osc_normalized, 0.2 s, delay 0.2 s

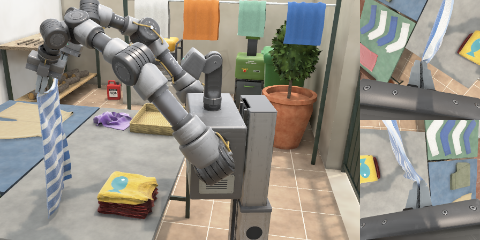R 634 -211 543, 37 19 -91, 93 -8 36, 3. L 632 41 538, 37 -20 -91, -93 -7 -36, 3. Base. Camera 215 1282 923, -4 -93 -37, -100 3 1

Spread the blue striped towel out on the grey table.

[-0.038, 0.112, 0.078, -0.015, -0.020, -0.013, 1.00, -0.041, 0.117, 0.093, 0.007, -0.021, 0.015, 0.89, 0.000, 0.000, 0.000]
